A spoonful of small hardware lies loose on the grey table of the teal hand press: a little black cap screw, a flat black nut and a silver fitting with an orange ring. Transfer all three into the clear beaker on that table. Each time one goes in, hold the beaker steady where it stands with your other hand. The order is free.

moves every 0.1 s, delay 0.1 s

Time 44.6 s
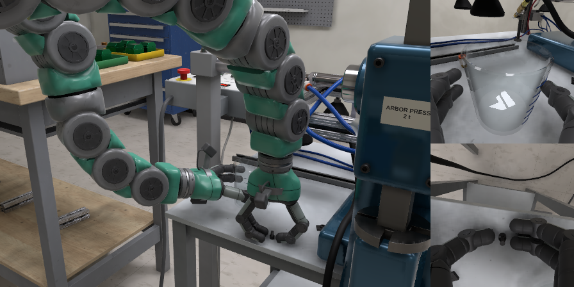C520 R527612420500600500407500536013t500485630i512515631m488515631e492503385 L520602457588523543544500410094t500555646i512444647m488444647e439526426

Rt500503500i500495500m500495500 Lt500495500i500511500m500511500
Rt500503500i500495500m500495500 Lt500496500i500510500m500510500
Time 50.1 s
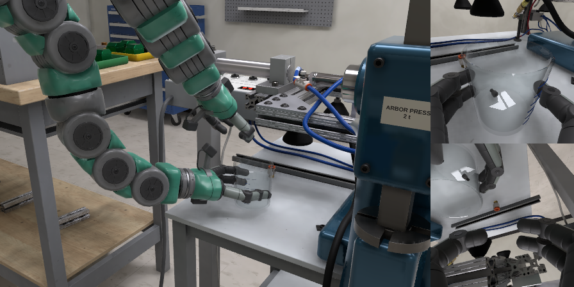C520 R513578471543576549437485577033t500474629i512525631m488524631e461482396 L520602457588523543544500410074t500549645i512458647m488458647e439526426

R514519534503515501500
R519522533500514501500
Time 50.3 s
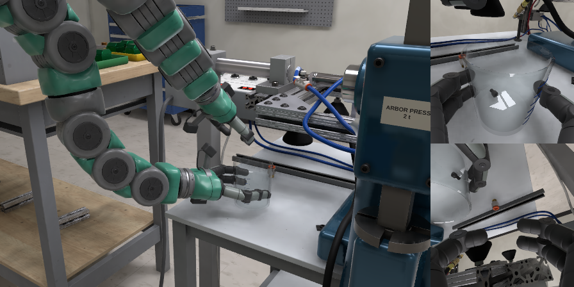C520 R516583480548576545448483584033t500474629i512525631m488524631e460490402 L520602457588523543544500410074t500549645i512458647m488458647e439526426

R521526528497513501500
R522527521494511500500
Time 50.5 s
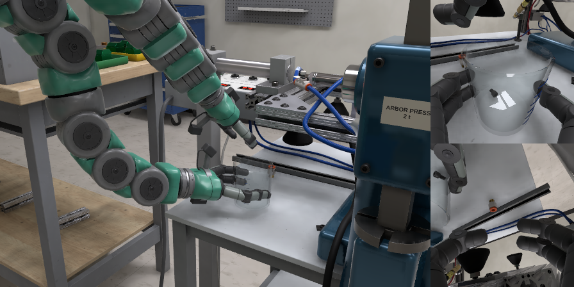C520 R520588484550577540454484588033t500474629i512525631m488524631e462499409 L520602457588523543544500410074t500549645i512458647m488458647e439526426

R521526515493509499500
R520526508494506499500
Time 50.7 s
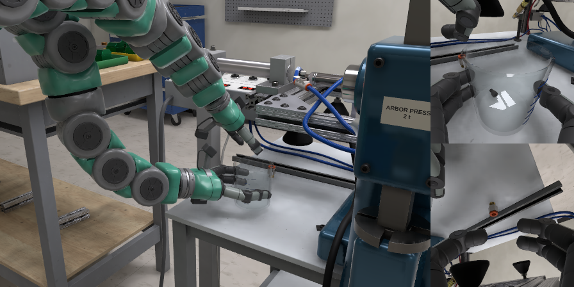C520 R524593487552579532460489591033t500474629i512525631m488524631e463509414 L520602457588523543544500410074t500549645i512458647m488458647e439526426

R519524503496504499500
R517517499498503499500
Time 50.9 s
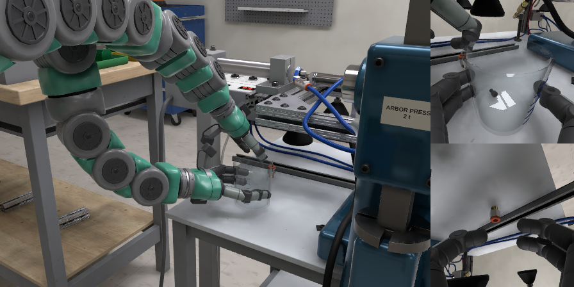C520 R528598488553580528463493593033t500474629i512525631m488524631e465517417 L520602457588523543544500410074t500549645i512458647m488458647e439526426

R512511498
R506505497
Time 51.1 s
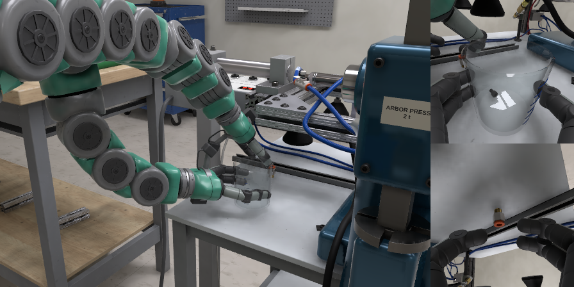C520 R530600488554580527464493593033t500474629i512525631m488524631e466520417 L520602457588523543544500410074t500549645i512458647m488458647e439526426

R502503498
hold
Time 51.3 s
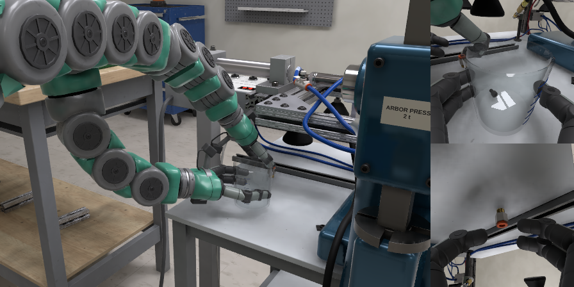C520 R531601488554579527464493593033t500474629i512525631m488524631e466521417 L520602457588523543544500410074t500549645i512458647m488458647e439526426

hold
R502504500
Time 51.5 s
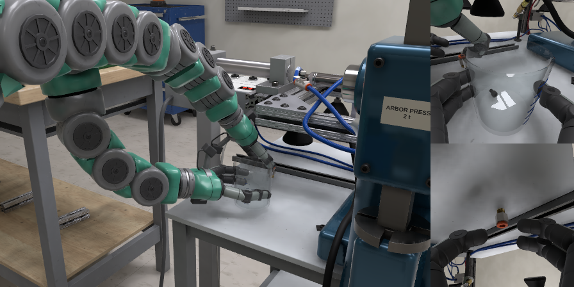C520 R531601488554579527464493593033t500474629i512525631m488524631e467521417 L520602457588523543544500410074t500549645i512458647m488458647e439526426

R505507501
R507511502
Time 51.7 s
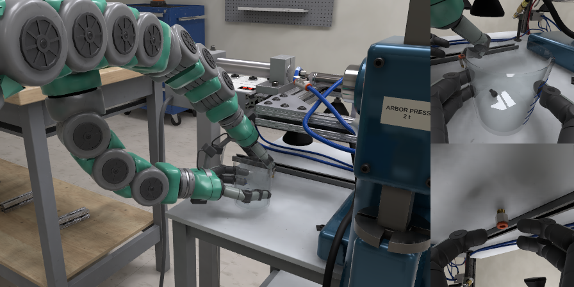C520 R532603488554579527464493593033t500474629i512525631m488524631e467523417 L520602457588523543544500410074t500549645i512458647m488458647e439526426

R508511503
R509510504
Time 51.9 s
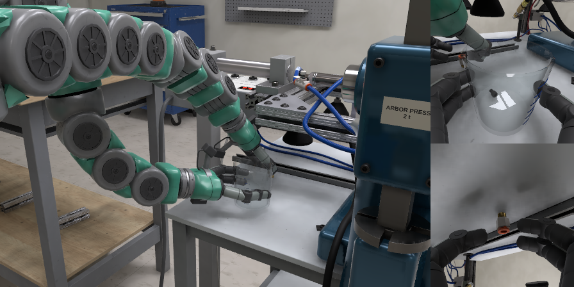C520 R533605488554580526464494593033t500474629i512525631m488524631e468526417 L520602457588523543544500410074t500549645i512458647m488458647e439526426

R509510504
R507512503
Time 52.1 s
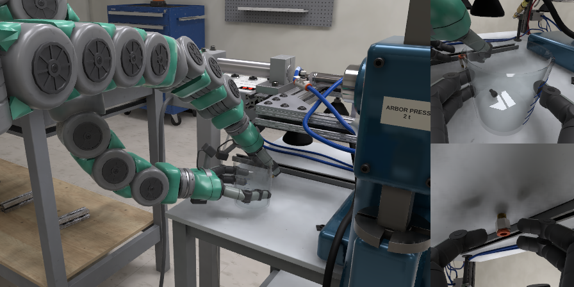C520 R535607489554580526464494593033t500474629i512525631m488524631e470531418 L520602457588523543544500410074t500549645i512458647m488458647e439526426

R505508504
R503504502
